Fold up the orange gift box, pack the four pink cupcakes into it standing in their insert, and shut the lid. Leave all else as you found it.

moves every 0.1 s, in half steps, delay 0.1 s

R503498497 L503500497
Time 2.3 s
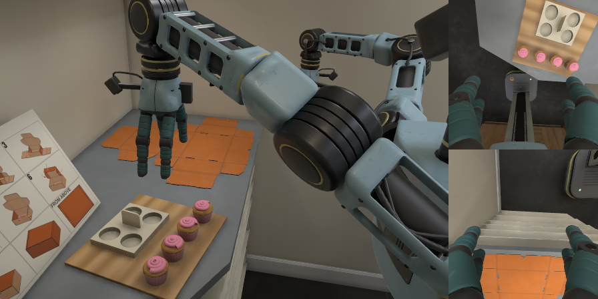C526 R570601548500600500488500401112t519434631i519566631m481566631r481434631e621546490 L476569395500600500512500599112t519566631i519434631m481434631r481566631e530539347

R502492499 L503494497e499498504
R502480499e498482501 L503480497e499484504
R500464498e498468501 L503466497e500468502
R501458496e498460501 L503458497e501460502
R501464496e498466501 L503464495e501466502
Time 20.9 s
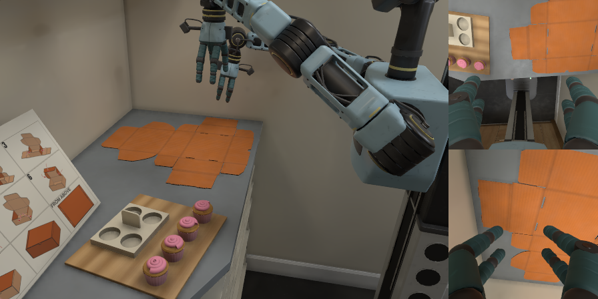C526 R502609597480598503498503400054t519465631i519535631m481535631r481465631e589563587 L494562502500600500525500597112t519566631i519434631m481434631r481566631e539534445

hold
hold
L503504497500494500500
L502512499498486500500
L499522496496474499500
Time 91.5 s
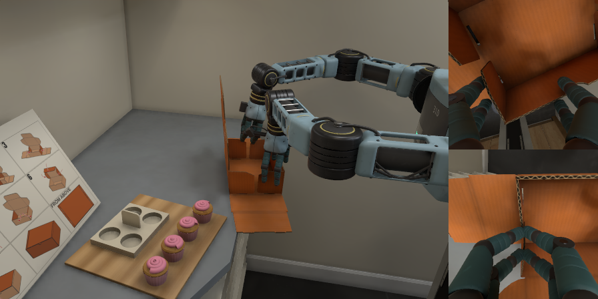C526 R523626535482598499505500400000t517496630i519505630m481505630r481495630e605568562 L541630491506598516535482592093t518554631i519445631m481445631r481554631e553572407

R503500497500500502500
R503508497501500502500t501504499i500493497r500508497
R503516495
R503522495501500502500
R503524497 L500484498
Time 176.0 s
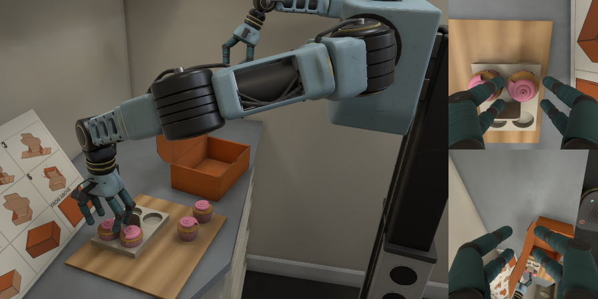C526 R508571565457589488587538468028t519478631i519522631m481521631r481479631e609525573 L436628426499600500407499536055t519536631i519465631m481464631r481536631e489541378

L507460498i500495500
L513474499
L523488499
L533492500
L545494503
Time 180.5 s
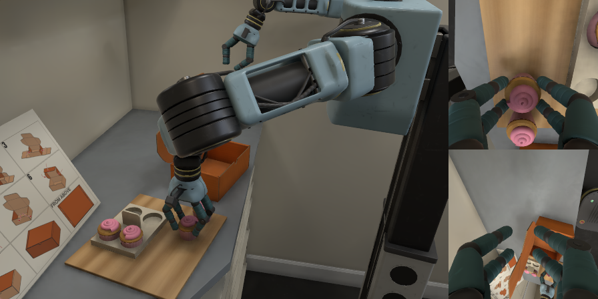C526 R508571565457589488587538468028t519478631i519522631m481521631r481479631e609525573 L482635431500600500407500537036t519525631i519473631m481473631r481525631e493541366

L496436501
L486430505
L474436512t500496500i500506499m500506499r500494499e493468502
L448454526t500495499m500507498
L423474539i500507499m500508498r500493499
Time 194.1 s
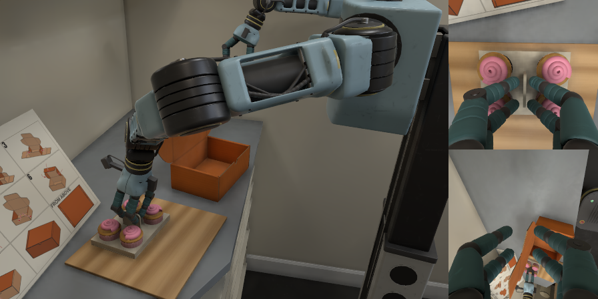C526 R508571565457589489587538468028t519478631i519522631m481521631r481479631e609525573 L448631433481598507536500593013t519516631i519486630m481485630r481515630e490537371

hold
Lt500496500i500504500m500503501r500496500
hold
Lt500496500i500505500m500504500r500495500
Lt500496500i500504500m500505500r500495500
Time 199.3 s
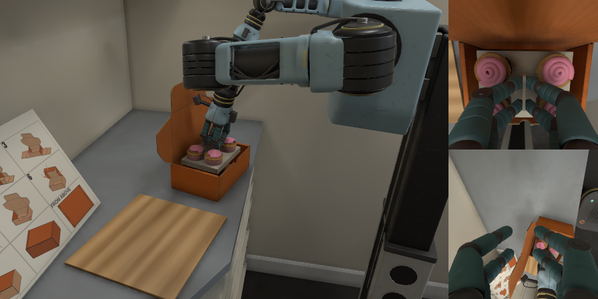C526 R508571565457589488587538468028t519478631i519522631m481521631r481479631e609525573 L494618503481598509543500590000t519508630i519495630m481495630r481508630e493540426

L501566496
L501554496
L500540498
L500526498
L500518498t500478487i499533474m499533474r499466475
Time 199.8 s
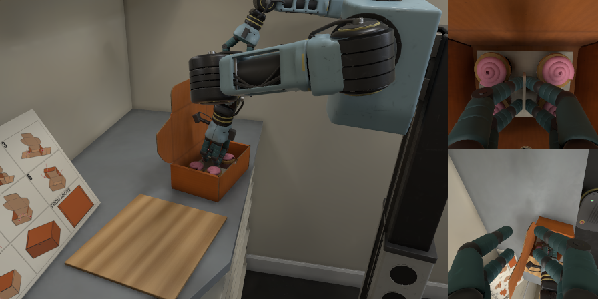C526 R508571565457589488587538468028t519478631i519522631m481521631r481479631e609525573 L494631503481598509543500590000t519508630i519495630m481495630r481508630e496547428

Lt500492497i500513494m500513494r500487494
Lt500501500i500499500m500499500r500501500
Lt500503500i500497500m500497500r500503500
L501500496t500505500i500496500m500495500r500505500
Lt500508500i500490500m500490500r500507500
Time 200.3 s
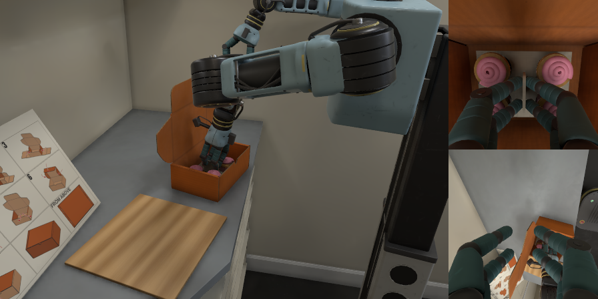C526 R508571565457589488587538468028t519478631i519522631m481521631r481479631e609525573 L494633503481598509543500590002t519510630i519492631m481492631r481510631e497548428

hold
Lt500503501i500494500m500494500
L501496496m500495501
L503480497m500495501r500502500
L505460495t500506500i500494500m500489501r500509500
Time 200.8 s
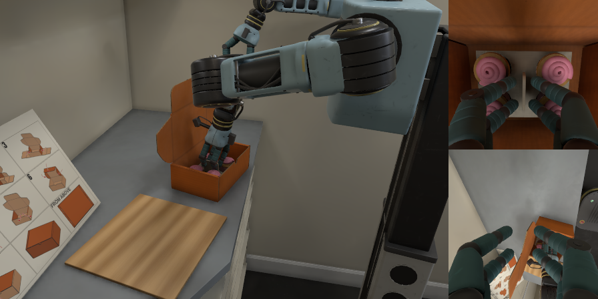C526 R509571565457589488587538468028t519478631i519522631m481521631r481479631e609525573 L494633503481598509543500590018t519517631i519483631m481485630r481516631e497548428

L513436489t500507500i500493500m500488500
L518422484m500494500e479452487
L523418473500498498500r500502500
L521420466503494497500m500501500
L514432458511484490500
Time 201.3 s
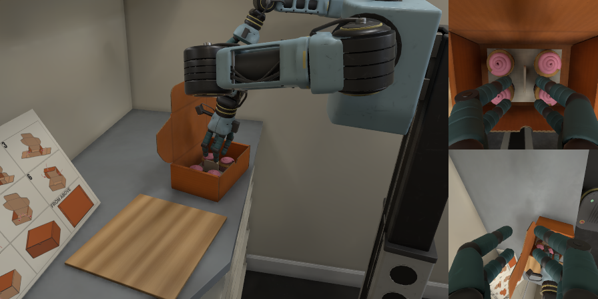C526 R508571565457589488587538468028t519478631i519522631m481521631r481479631e609525573 L497621501481598510543499590031t519524631i519477631m481475631r481524631e493541425

L505446454518476486500
L495458452525468483500
L490466448527466482500
L487468445528464480500
L486472441526466480500
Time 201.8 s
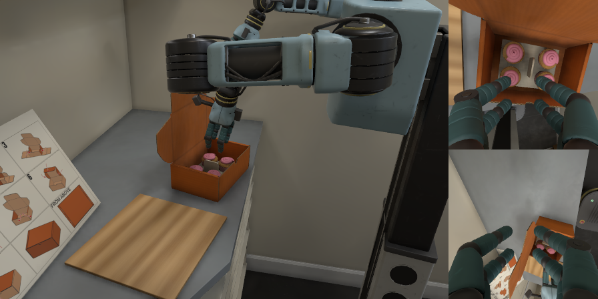C526 R508571565457589488587538468028t519478631i519522631m481521631r481479631e609525573 L498609491488597522524481595032t519524631i519476631m481475631r481524631e486536405

L482474440525466481500
L476480437527466482500
L471484433527464482500
L464486429528464480500
L459490424528466480500
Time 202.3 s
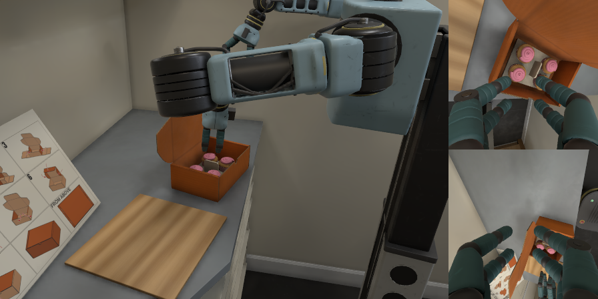C526 R508571565457589488587538468028t519478631i519522631m481521631r481479631e609525573 L494605480492592537499462593032t519524631i519476631m481475631r481524631e487538386

L456494427525468481500
L468498447517478488500
L482500471510488494500
hold
hold
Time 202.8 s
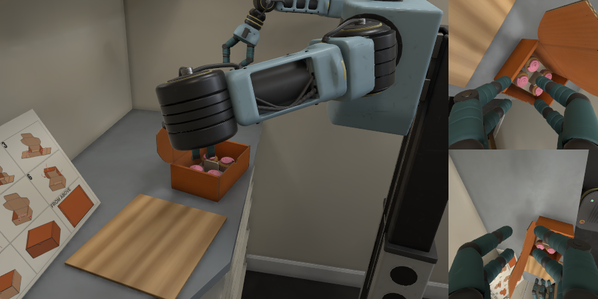C526 R508571564457589488587538468028t519478631i519522631m481521631r481479631e609525573 L486603468493586550476450583032t519524631i519476631m481475631r481524631e493539366

hold
hold
B496500500
B484499498
B469498496
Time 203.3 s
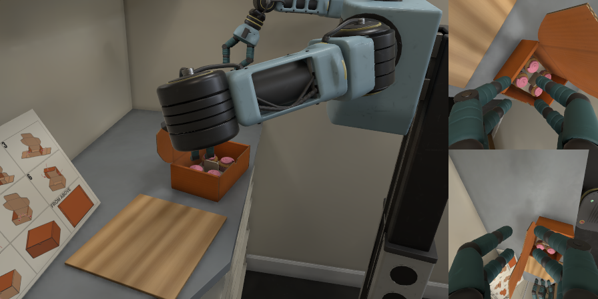C526 R509571564457590488587538468028t519478631i519522631m481521631r481479631e612525572 L487604468493586550476450583032t519524631i519476631m481475631r481524631e495539365

B455497495
B448496494
B448496494
B455497495
L489504502 B468498497
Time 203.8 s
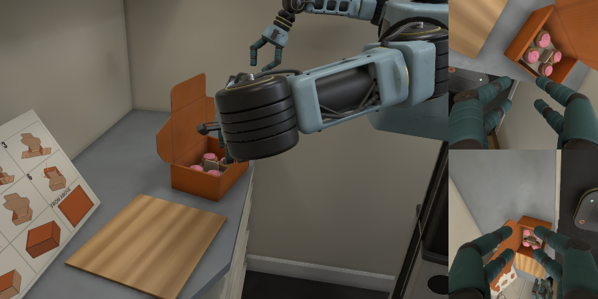C526 R535570559456589489586538466028t519478631i519522631m481521631r481479631e634526566 L510603463493586551478449583032t519524631i519476631m481475631r481524631e514539360

B485499498
hold
hold
hold
hold
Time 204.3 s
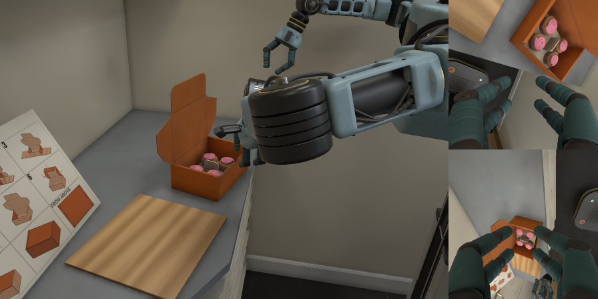C526 R541571557457590490586538466028t519478631i519522631m481521631r481479631e642525563 L516604461494586551478450583032t519524631i519476631m481475631r481524631e521539359

hold
hold
hold
hold
hold
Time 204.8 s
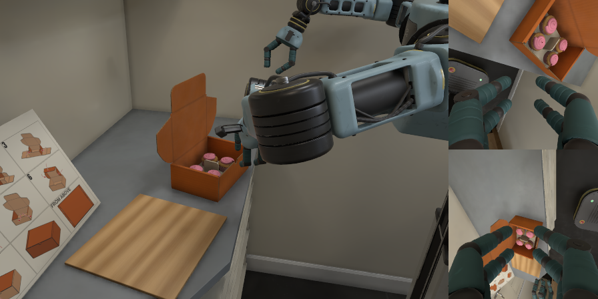C526 R542571557456589490586538466028t519478631i519522631m481521631r481479631e642525563 L517603461494586551478449583032t519524631i519476631m481475631r481524631e521539359

hold
hold
R469508490500504500500 L465494500508486485500t500498500i500502500m500503500r500498500
R432522483500508500500 L423490502518470469500t500495499i500507499m500507499r500493499
R402532478498510500500 L390488504523460458500t500498500i500502500m500502500r500498500
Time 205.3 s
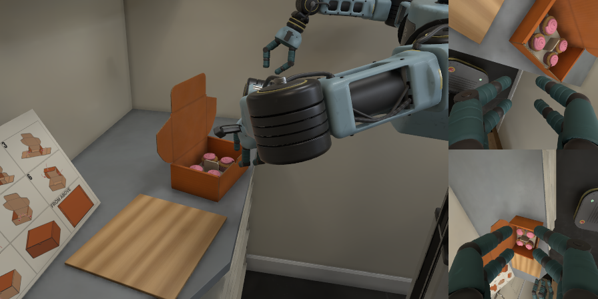C526 R541571557456589490586538465028t519478631i519522631m481521631r481479631e641525564 L516603461495586551476449583031t519524631i519476631m481476631r481524631e521539358

R391534475498512500500 L378486503525456455500t500493498i500509497m500509497r500491497
R391532475500512502500 L380486502527454455500t500501500i500498500m500499500r500502500
R395532476500512502500 L384484502527454455500i500497501r500503501
R399532475500512502500 L386484503527454455500
R397532477500512502500e387490474 L386484505527454455500r500502501
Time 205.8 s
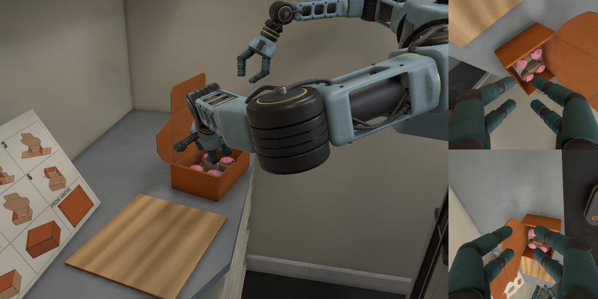C526 R517579552457590492583536458028t519478631i519522631m481522631r481478631e615520564 L489600463504574567433452557025t519521631i519479630m481480630r481521630e522543359

R395532476500514502500e386500468 L384484504527454455500
R399530477500512502500e396502462 L384486504525454455500
R428520482e425510471 L386486505525454455500
Re459504482 L394488505525456459500
L429490503517468471500
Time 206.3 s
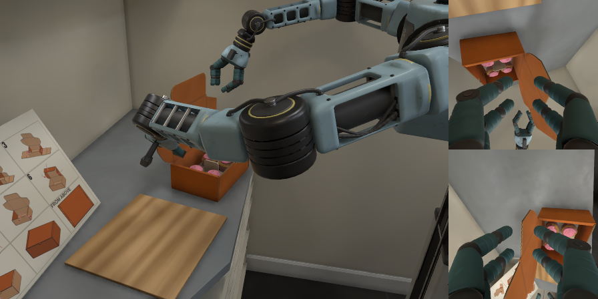C526 R498585548457590494580535451028t519478631i519522631m481522631r481478631e597520558 L466597464502560580408469526027t519522631i519478631m481479631r481522631e520548368

R502498499501502502500 L467494502
R504498499500502502500
hold
hold
L502498500500500500500
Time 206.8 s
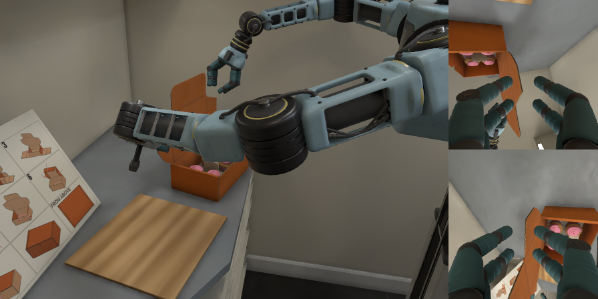C526 R497586548456590495579536450028t519478631i519522631m481522631r481478631e596520557 L457596464498554584403480511027t519522631i519478631m481479631r481522631e519550373

hold
L504498499
hold
hold
R503496497
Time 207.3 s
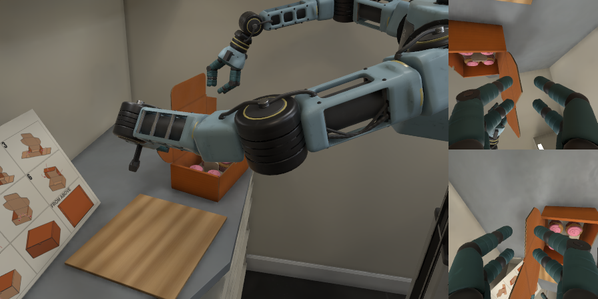C526 R497586548456589495579536450028t519478631i519522631m481522631r481478631e596520557 L457596464498554584403480511027t519522631i519478631m481479631r481522631e519550373

hold
hold
hold
R497520497 L508510516
R491540494 L513522532
R490554491500500498500 L516530543
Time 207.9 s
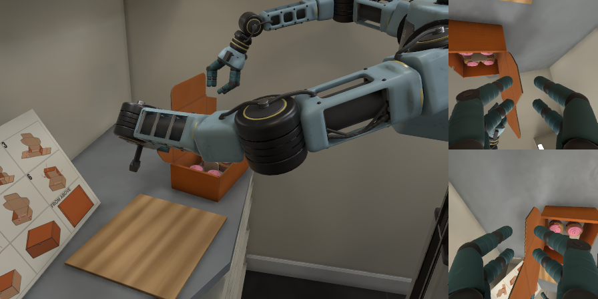C526 R496587547456589495579536450028t519478631i519522631m481522631r481478631e596520557 L457597466498554584403480511027t519522631i519478631m481479631r481522631e519550374

R490554491 L517532541
R494548490 L518526535
R497538489 L518522529501500502500
R500524492 L512512517
L508506508
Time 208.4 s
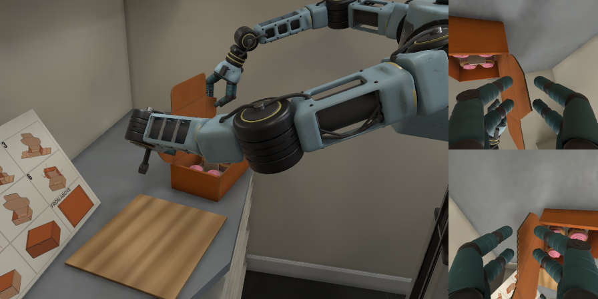C526 R494597546457590495579535450028t519478631i519522631m481522631r481478631e592525555 L460603474498553585403479511027t519522631i519478631m481479631r481522631e519553380

hold
Rt500505500i500496500m500496500r500505500 Lt500496500i500505500m500504500r500495500
hold
Rt500505500i500496500r500505500 Lt500496500i500505500r500495500
Rt500505500i500496500m500496500r500505500 Lt500496500i500505500m500504500r500495500
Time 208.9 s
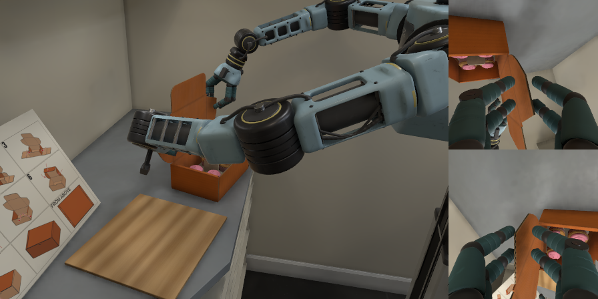C526 R494598546456590495579536450021t519482631i519519631m481519631r481482631e591526555 L460603475498553585403479511020t519518631i519482631m481482631r481518631e520554381

Rt500505500i500496500m500496500r500505500 Lt500496500i500505500r500495500
Rt500505500i500496500m500496500r500505500 Lt500496500i500505500m500504500r500495500
Rt500505500i500496500m500496500r500505500 Lt500496500i500505500m500504500r500495500
Rt500505500i500496500m500496500r500505500 Lt500496500i500505500r500495500
Rt500505500i500496500m500496500r500505500 Lt500496500i500505500m500504500r500495500
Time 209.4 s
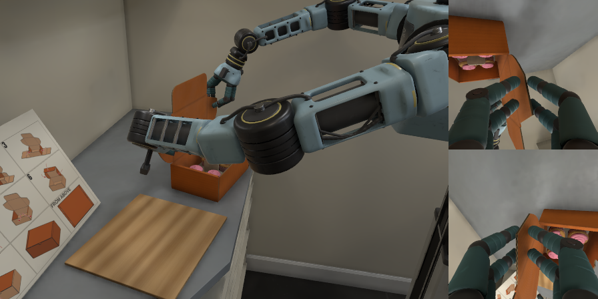C526 R494598546456590495579536450008t519490631i519514631m481513631r481489631e591526555 L460603475498553585403479511007t519512631i519489631m481487631r481512631e520554381

Rt500505500i500496500m500496500r500505500 Lt500496501i500505500m500504501r500495500
Rt500504500i500496500m500496500r500505500 Lt500496500i500505500r500495500
Rt500501500i500499500m500499500r500501500 Lt500501500i500500499m500504501r500500499
Rt500512493i500481491m500482491r500519490 Lt500498499i500503499m500501499r500497499
Rt500524484i500466476m500466476r500534474 Lt500486493i500521489m500519490r500479489
Rt500530477i500458463m500458463r500542461 Lt500474485i500536475m500534476r500463475
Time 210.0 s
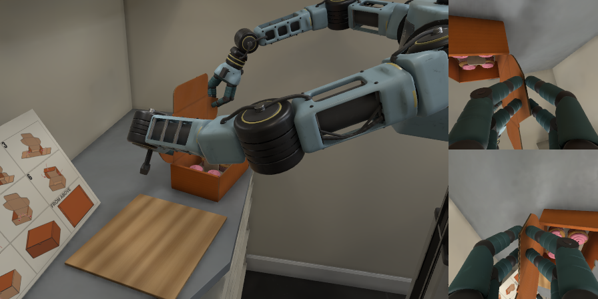C526 R494598546456590495579536450000t519494631i519510631m481510631r481494631e591526555 L460603474498553585403479511002t519510631i519492631m481491632r481509632e520554381

Rt500529478i500459464m500459465 Lt499468478i500543461m500542463r500457461
R503496497500502500500i500460465m500460466r500540462 L505498497500498500500
R508496494497512495500t500528479i500460466 L510498494499490498500
R513496491492526490500 L516498492498484493500m500540465
R517496488489534487500 L523498491498478491500
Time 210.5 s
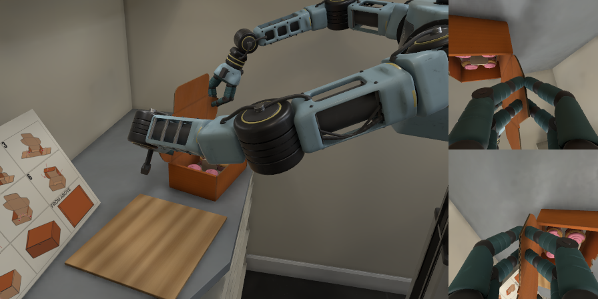C526 R494599545457590495579534449000t519496630i519508630m481508629r481496631e591525555 L461603475497553584403480510000t518507630i519495630m481493630r481506631e520554380

R520498484487540486500 L527498490498476491500
R521498482487542486500 L531498491500474490500
R521498482484542488500 L532498494502472490500
R519498480482542489500 L536500496502472490500
R519500480480544491500 L535500498504472491500
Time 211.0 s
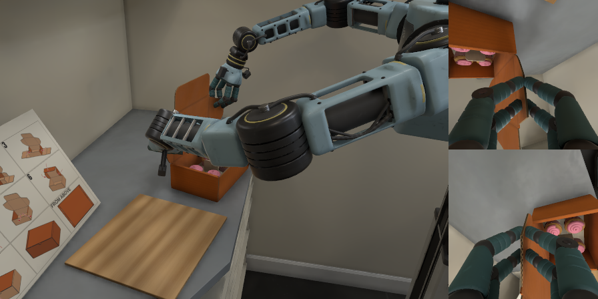C526 R498599543465594497564522426000t519496630i519508630m481508630r481496630e590524554 L465603473486555583401486492000t518507630i519495630m481493630r481505631e520551370

R518500478477544492500 L537502501505474489500e487450493
R516500477477542494500 L540502506507474489500
R516500477476542496500 L541502510509474488500
R514502475475542500500 L541502510511474490500t501471479m500540464
R514502475474540504500t500526481i500459464m500460465r500539464 L535502507512474493500
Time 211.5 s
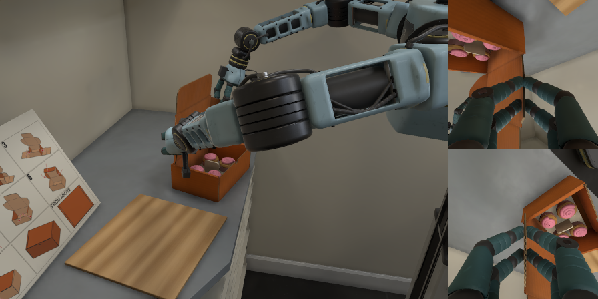C526 R501599539469595493538506408000t519497629i519509630m481508630r481496630e591523555 L472604473473553581404495472000t518506630i519494631m481493630r481505630e517537369

R513504472474540506500 L530502505512474495500t500473481e492452550
R513504472473538508500e520504511 L527506507513474497500e497496528
R511506470472538512500e522502512 L529508509515476498500e499520512
R512506468472536514500 L530508511517476498500t500473482m500542462r500460464e499534504
R512508468473536518500t500525483m500459464r500538465 L532510514519476498500e501550504
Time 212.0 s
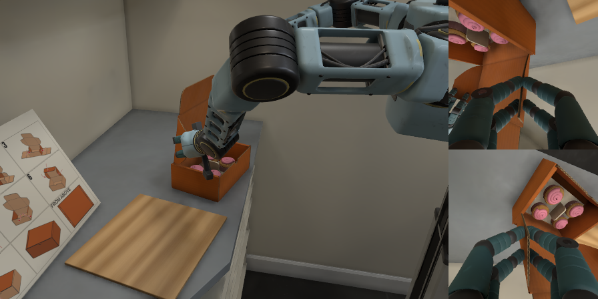C526 R504600535463592486509489401000t519497628i519509630m481509630r481497629e595524557 L478605475460546579412503453000t519505629i519493631m481492631r481504630e515526378

R511508470472534520500 L531510516520476501500e503562497
R511508470473534524500 L530510520524478504500e507574496
R511512470475532527500t500524484i500458463m500458463 L530516520525478506500e512590503
R510512469476528529500i500457462m500458462r500537467 L528516519527480509500t500475484i500544460m500543461r500461465e516588504
R513514472483520529500e536540513 L525518514524484512500e518582509
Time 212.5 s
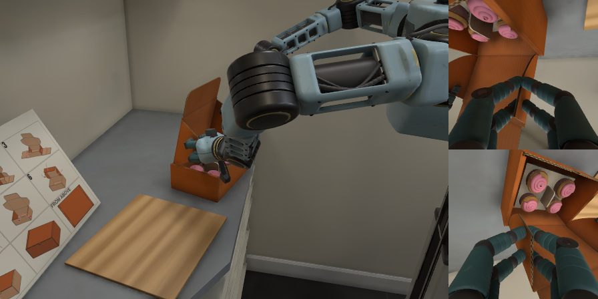C526 R505602529446582482486470405000t519498628i519510631m481509631r481497629e602525560 L483607478446534577421511439000t519504628i519493632m481492631r481504629e515538378

R514514475491512529500e539558510 L523518508519492515500i500544458m500543459
R518516478500506527500i500457460e543562509 L520520501516498520500
R519518480506500526500e542564504 L517522496513502524500
R520520484512496526500e539564499 L516522496510504525500
R520520486515492524500t500523485i500457461r500536468e540560497 L514522495508504527500t500476486m500543460r500462467
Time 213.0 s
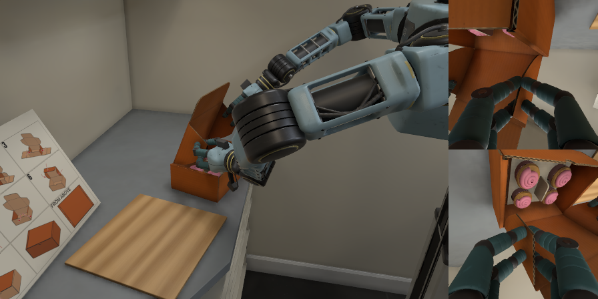C526 R508606526430570485482463409000t519498628i519510631m481510631r481498629e610536563 L487611478437518575425512435000t519504628i519492632m481492631r481504629e519551379

R520520486517492523500e538556495 L512524495508504527500
R519520488516492520500e537560491 L510522494506506526500i500545457m500544458
R515514491513494515500t500522486i500457460m500457461r500536469e529546491 L507516496503504519500
hold
Ri500456459
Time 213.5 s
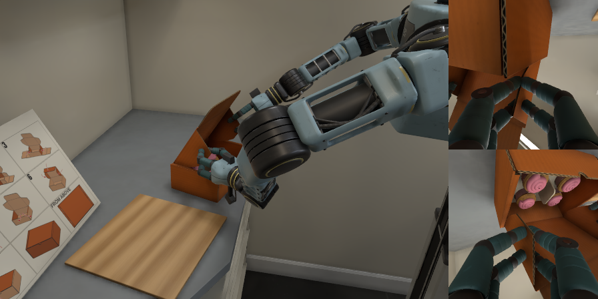C526 R512610525420560491489471405000t519498628i519510631m481510631r481498629e619548562 L489616477437502577423502437000t519503628i519492632m481492631r481504629e521558382

R501500494
L503500503500502502500
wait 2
Rt500511494i500473483m500474484r500520487 Lt500477486i500545456m500544457r500462468
Rt500501500i500501500m500501500r500501500
Rt500498500i500502500m500502500r500498500
